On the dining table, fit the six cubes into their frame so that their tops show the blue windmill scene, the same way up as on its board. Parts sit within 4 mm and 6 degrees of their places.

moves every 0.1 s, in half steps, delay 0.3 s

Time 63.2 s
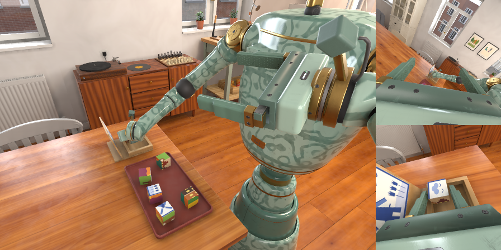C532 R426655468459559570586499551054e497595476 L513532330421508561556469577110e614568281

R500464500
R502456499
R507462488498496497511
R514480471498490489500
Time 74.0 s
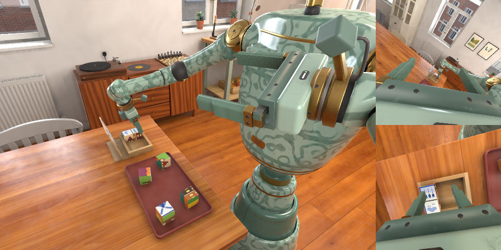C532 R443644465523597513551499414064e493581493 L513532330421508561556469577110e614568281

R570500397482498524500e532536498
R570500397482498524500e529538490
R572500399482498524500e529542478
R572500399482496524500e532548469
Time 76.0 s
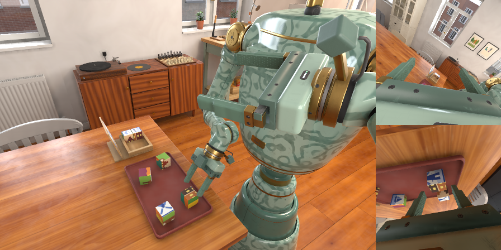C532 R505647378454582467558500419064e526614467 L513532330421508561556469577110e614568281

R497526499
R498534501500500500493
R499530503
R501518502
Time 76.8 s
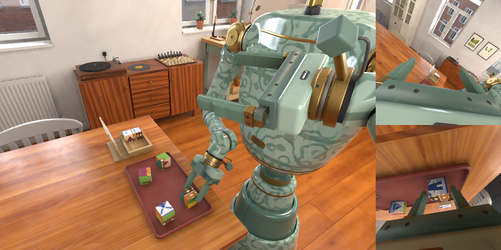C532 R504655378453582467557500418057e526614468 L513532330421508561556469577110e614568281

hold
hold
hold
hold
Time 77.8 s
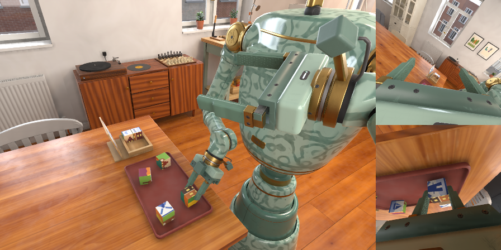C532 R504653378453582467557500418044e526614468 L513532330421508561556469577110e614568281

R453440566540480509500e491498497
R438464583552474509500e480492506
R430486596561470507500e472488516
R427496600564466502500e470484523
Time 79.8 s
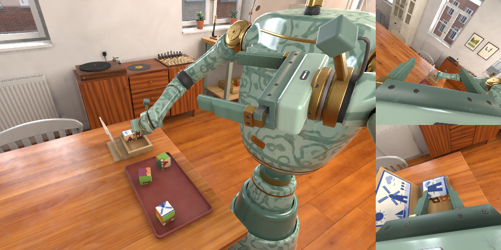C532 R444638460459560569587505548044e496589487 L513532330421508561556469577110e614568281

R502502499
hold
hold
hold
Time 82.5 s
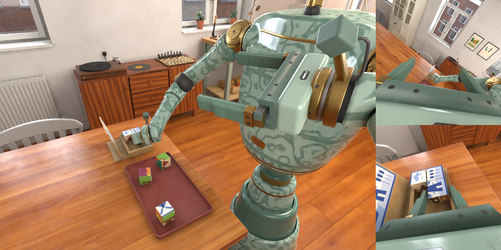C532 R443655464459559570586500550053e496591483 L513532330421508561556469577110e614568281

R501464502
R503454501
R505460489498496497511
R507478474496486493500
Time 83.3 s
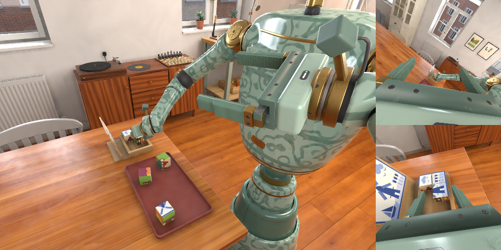C532 R444645460456562565582498557064e496589487 L513532330421508561556469577110e614568281

R537500383491430497500
R537500379493426504500e488492486
R537502383498428511500e487496477
R535502387501432519500e490504471
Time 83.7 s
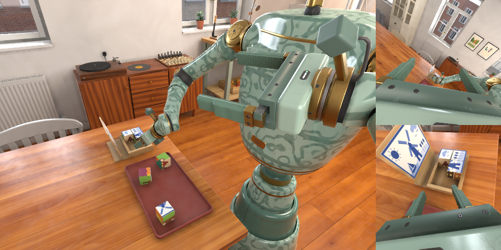C532 R450645440441571539554499584064e495587488 L513532330421508561556469577110e614568281

R531504402502442521500e493508468
R523506424501456519500e494506470
R517508450502472513500
R508506476500486507500
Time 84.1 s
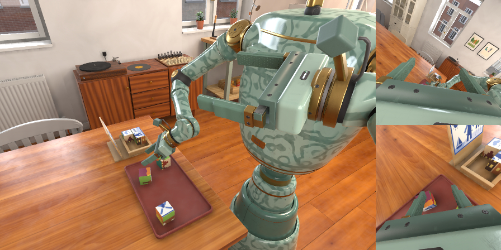C532 R458645415425566501503502600064e493587483 L513532330421508561556469577110e614568281

R502504492
R500502500501498502500
R500500500
hold
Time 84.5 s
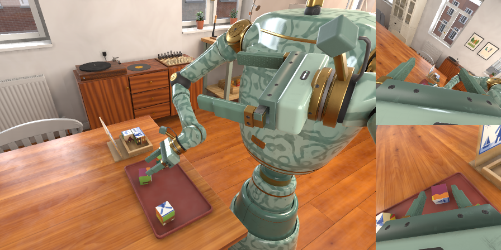C532 R462647403420558483479500598064e492589478 L513532330421508561556469577110e614568281

hold
hold
R501508502499500498500
R503520501
R503534501
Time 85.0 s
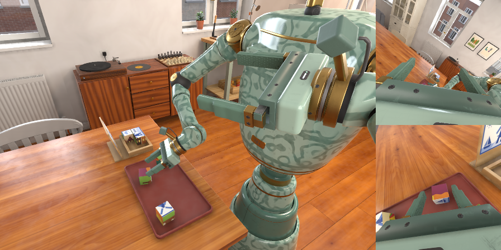C532 R462647403420557483479499598064e492589478 L513532330421508561556469577110e614568281

R501542502500500500493
R500536500
R500524500
R503512501
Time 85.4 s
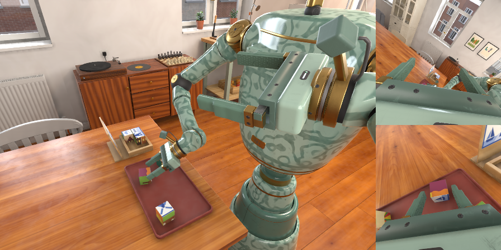C532 R462653403420558483479500598064e493590477 L513532330421508561556469577110e614568281

hold
hold
R500498500500500500477
R500500500
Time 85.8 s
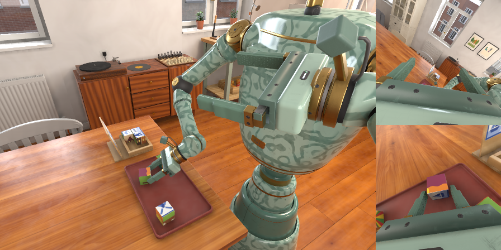C532 R462657403420558483479500598057e494592475 L513532330421508561556469577110e614568281

hold
hold
hold
hold
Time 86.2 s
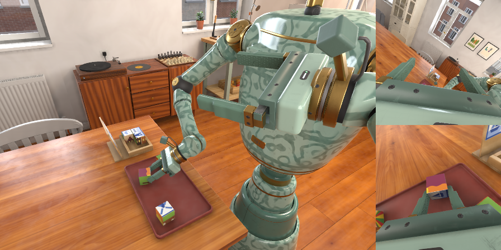C532 R462657403420558483479500598044e494592475 L513532330421508561556469577110e614568281

R500482500
R499460503499502498500
R496434512494504492500
R492416524485506481500e476448554
R486422548470514462500e475422582
R480442571459524443500
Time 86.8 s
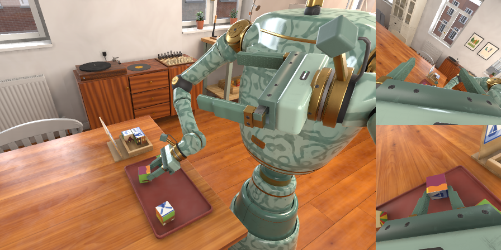C532 R462655403420558483479500598044e493591477 L513532330421508561556469577110e614568281

R478470585455530429500
R478490592455536422500
R477496588461538425500
R478496578469538432500
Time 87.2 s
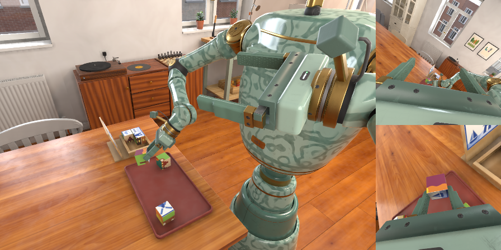C532 R459638413437574477494524597044e489575494 L513532330421508561556469577110e614568281

R477496573475536435500
R477498573480536434500
R479498572484536434500
R483500567488532436500
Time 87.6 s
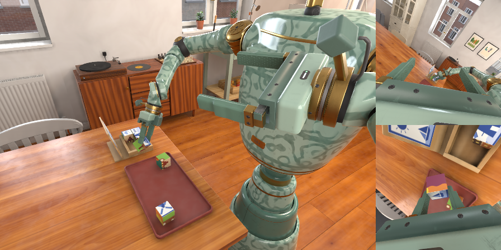C532 R455636430471590466534542584044e494557511 L513532330421508561556469577110e614568281

R486504558491528441500
R490512543495522453500
R492518532498516465500
R496516519501510480500
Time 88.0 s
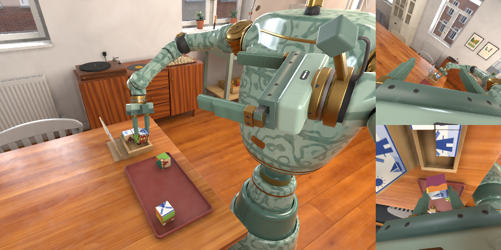C532 R450636446506590456573526564044e495555512 L513532330421508561556469577110e614568281

R498510508502504492500
hold
R500502500
hold
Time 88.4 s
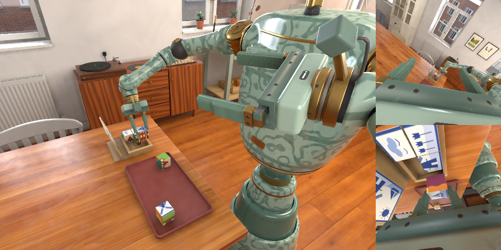C532 R448639455528582450586501551044e491560507 L513532330421508561556469577110e614568281

hold
hold
R501504497499502503500
R498510494
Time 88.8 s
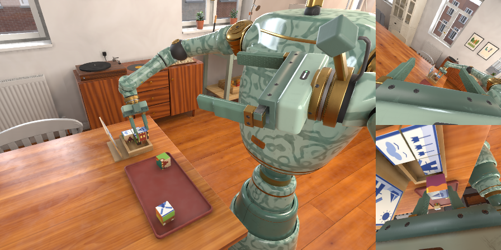C532 R447640455529582451586500551044e491561506 L513532330421508561556469577110e614568281

R499518496
R499524498501502502500
R498528501
R501530502
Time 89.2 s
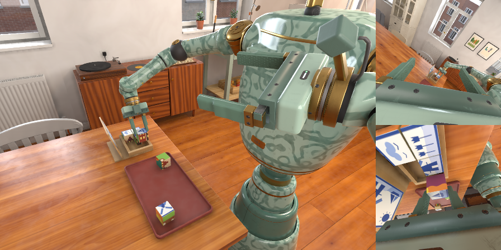C532 R447642454528582450587501550044e491561506 L513532330421508561556469577110e614568281

R503532501
R503528501
R503520501
R501512502
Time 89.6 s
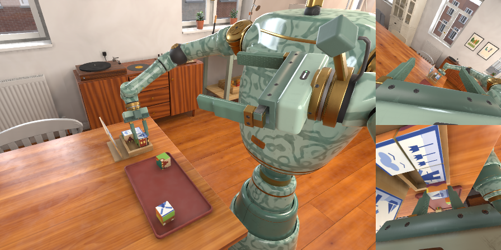C532 R447649454527583450587501549044e490565503 L513532330421508561556469577110e614568281

hold
hold
R502500499
hold
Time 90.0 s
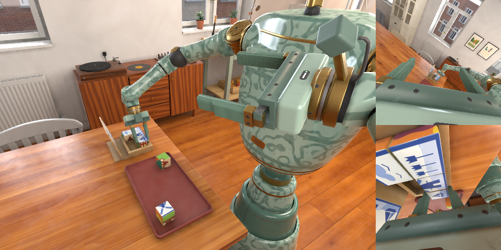C532 R447653454527583450587501549044e490568501 L513532330421508561556469577110e614568281

hold
R500500500500498500510
R500500500500500500509
R500500500500500500500
hold
R501492502
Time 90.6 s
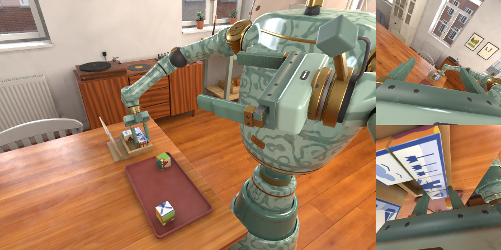C532 R447653454527583451587502550054e490568501 L513532330421508561556469577110e614568281

R503480501
R502468499
R500460500
R503466498497496507511
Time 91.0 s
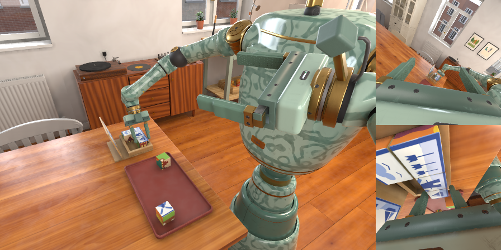C532 R448652454527583451587501550053e490568501 L513532330421508561556469577110e614568281

R510482491495488518500
R520494479494474533500
R532498469491460552500
R539500462494452567500
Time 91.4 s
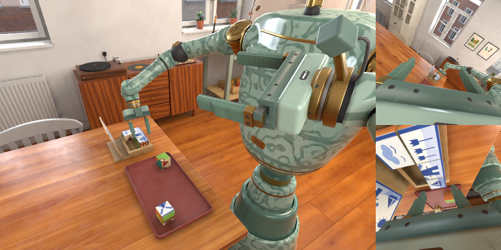C532 R448645454525583450586504551061e491563506 L513532330421508561556469577110e614568281

R544500458499446573500
R544498458502446571500
R538498460505450564500
R533498463506454559500
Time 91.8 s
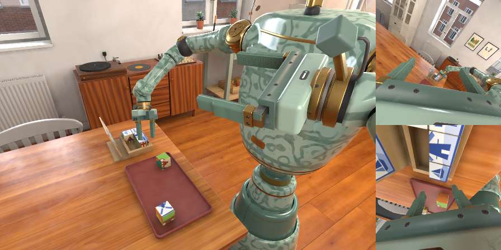C532 R455645447503588452555538574064e497558514 L513532330421508561556469577110e614568281

R534498465510456558500e516520506
R536498464516456559500e522540504
R535500462521456563500e522550500
R535502459524454568500
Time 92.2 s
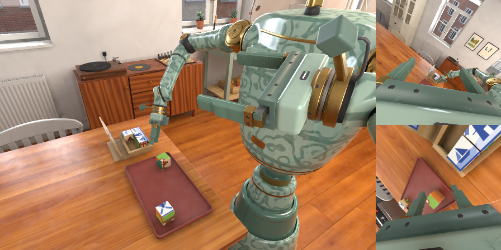C532 R463645439482586452508550587064e501556518 L513532330421508561556469577110e614568281

R534502460526458564500
R528508469523468552500
R519510478516478535500
R509510489510490518500
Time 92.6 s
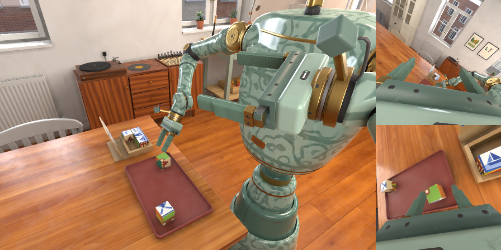C532 R473645430456577455452522585064e505567518 L513532330421508561556469577110e614568281

R503508498504496507500
hold
hold
hold
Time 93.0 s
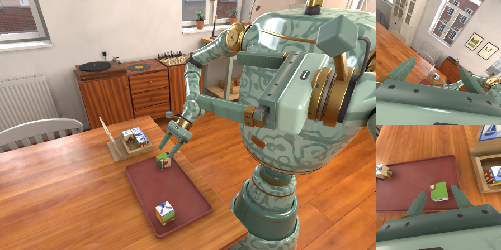C532 R476647426445571456439501579064e508576514 L513532330421508561556469577110e614568281

R500506500
R500514500498500501500
R503526501
R503534501500500500493
R502528499
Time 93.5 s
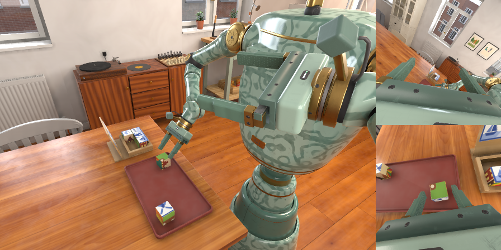C532 R476648426445571456438500578064e508577514 L513532330421508561556469577110e614568281

R500518500
hold
hold
hold
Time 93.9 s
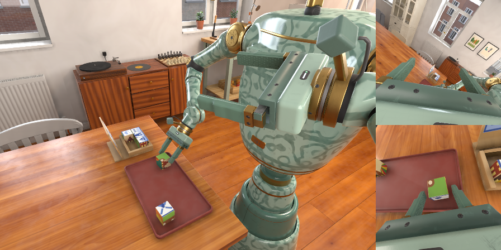C532 R476654426445571456438500578064e510580513 L513532330421508561556469577110e614568281

R501500502500500500477
hold
hold
hold
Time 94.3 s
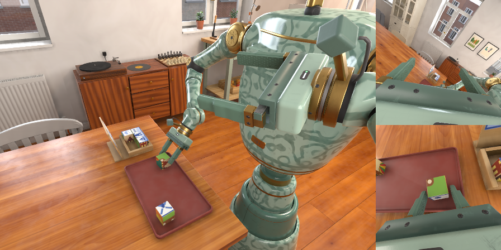C532 R476656425445571456438500578057e510581512 L513532330421508561556469577110e614568281

hold
R500494500
R500486500503500498500
R497474499511500488500
R494470499519502475500
R494480499530502463500
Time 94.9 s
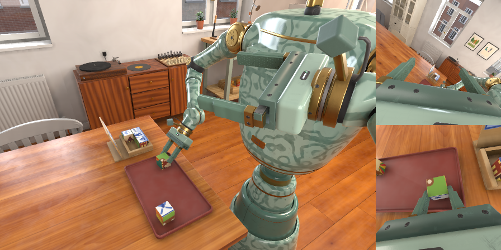C532 R476655426445571456438500578044e510581513 L513532330421508561556469577110e614568281

R496490498538500453500
R495494496542500448500
R495496496547500441500
R497496495551500436500
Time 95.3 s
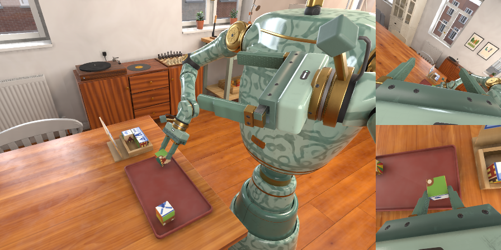C532 R476650426458585468439500579044e503576510 L513531330421508561556469577110e614568281

R497496495553500433500
R497496495555500431500
R496496493551500436500
R494502494544500447500
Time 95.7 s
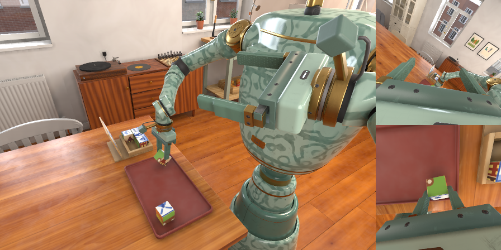C532 R475650425500600500438500579044e490577493 L513532330421508561556469577110e614568281

R495508496535500459500
R498516497522500475500
R499522498511500488500
R501520502
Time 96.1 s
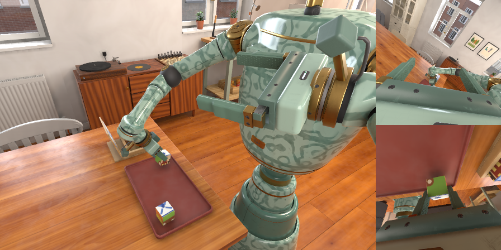C532 R474650424546581536438501579044e482578463 L513532330421508561556469577110e614568281

R501512502
R501506502
hold
hold
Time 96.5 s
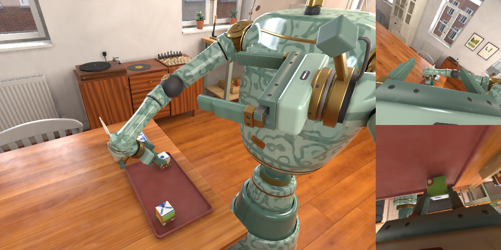C532 R473654423556570544438500579044e485581447 L513532330421508561556469577110e614568281

R500504500501500502520
hold
hold
hold
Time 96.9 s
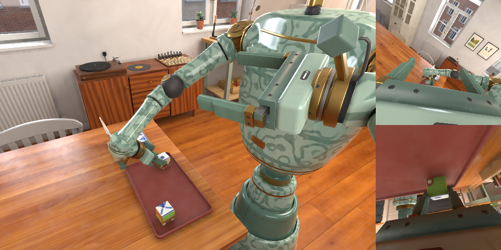C532 R473655423556570544438500578044e485581447 L513532330421508561556469577110e614568281

R501498502497500502500
R501500502492500510500
R501500502485500520500
R501500502474500532500
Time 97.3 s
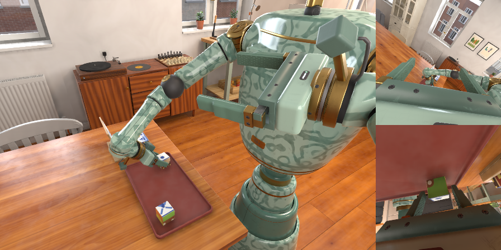C532 R473655423555571544438500578064e485581447 L513532330421508561556469577110e614568281

R501500502464500543500
R501502502456500553500
R503502501449500564500
R502500499445500566500
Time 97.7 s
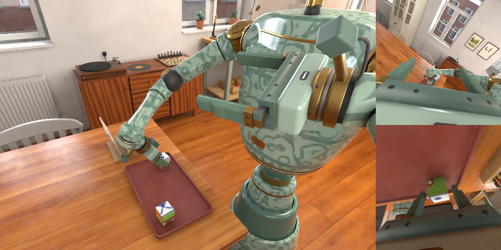C532 R474655423543583535438499578064e483581461 L513532330421508561556469577110e614568281

R502498499448498562500
R503498498460498548500
R505498497474500532500
R502500499485500517500
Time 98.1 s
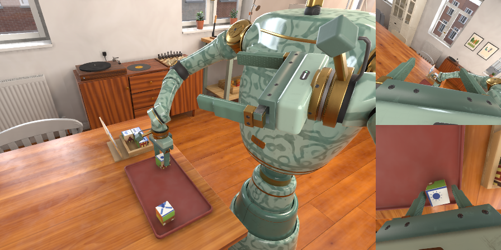C532 R473656424494600496439499579064e491580491 L513531330421508561556469577110e614568281

hold
hold
hold
hold
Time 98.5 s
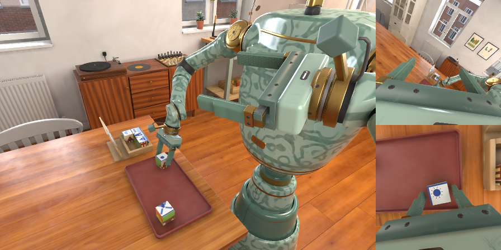C532 R474655424473594479438500579064e498579503 L513532330421508561556469577110e614568281

R501500502500498500493
R501500502499496498470
hold
hold
hold
